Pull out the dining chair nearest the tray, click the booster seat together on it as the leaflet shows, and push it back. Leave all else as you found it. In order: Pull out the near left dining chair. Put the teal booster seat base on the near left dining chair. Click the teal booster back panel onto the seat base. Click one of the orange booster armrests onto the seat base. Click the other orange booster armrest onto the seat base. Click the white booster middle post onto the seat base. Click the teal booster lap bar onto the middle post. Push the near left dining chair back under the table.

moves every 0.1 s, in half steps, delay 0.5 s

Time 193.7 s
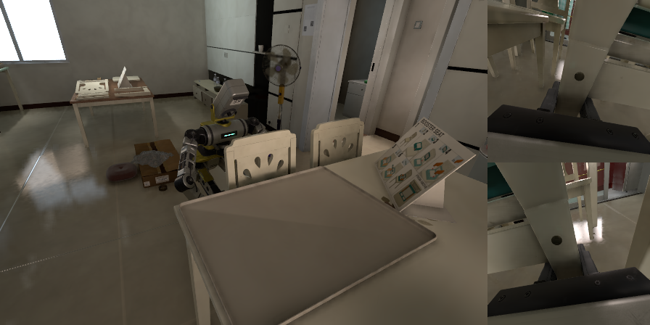C527 R498741484548523415413500451035e427672532 L575741528548523415413500451035e568674621

R494518513 L487516508505500503513
R487510522 L483518525
R476498542 L474508548
R466486559e461484490 L467492565e545482529
R457470565e451474486 L467472572
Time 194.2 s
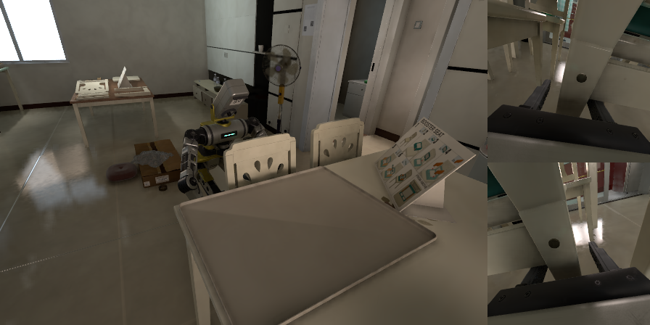C527 R499745478548521415413500451080e431675534 L577744523548521415413500451075e560679617

R454454558 L472458571
R459432535 L492436558
R465420512 L509424540
R473428501 L513432526
R481448499 L509450519
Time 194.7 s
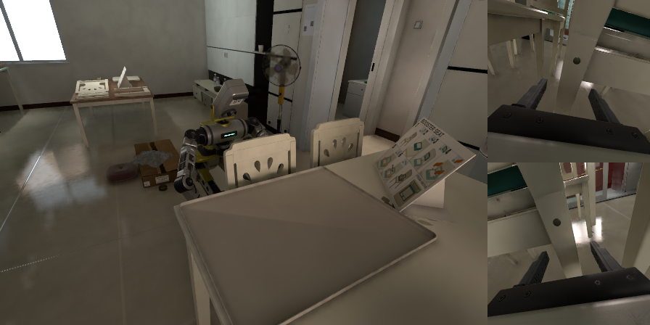C527 R493745489548522415413499451080e426675534 L570744533548523415413500451080e565678621

R488472499 L505474511
R496490499 L502492504
hold
hold
hold
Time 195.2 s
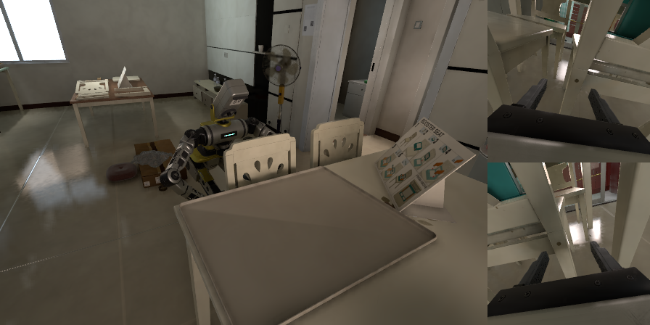C527 R483727496547522415413499451080e410663530 L570727545548523415413500451080e579666631

hold
hold
hold
hold
hold
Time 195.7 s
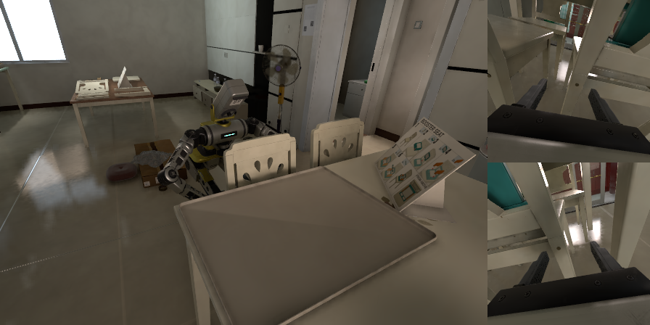C527 R482725495548522415413499451080e407661530 L570724546548523415413500451080e581664633

hold
hold
hold
hold
hold
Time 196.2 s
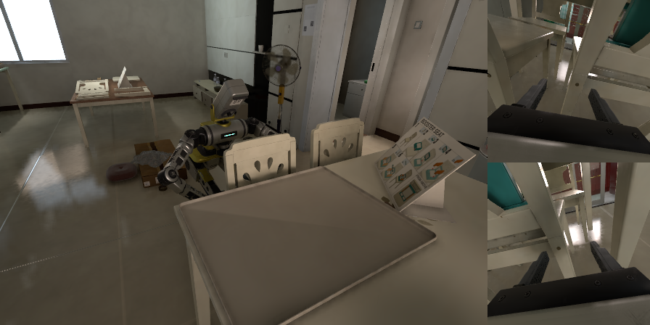C527 R482725495548522415413499451080e408661530 L570724546548523415413500451080e581664633

done
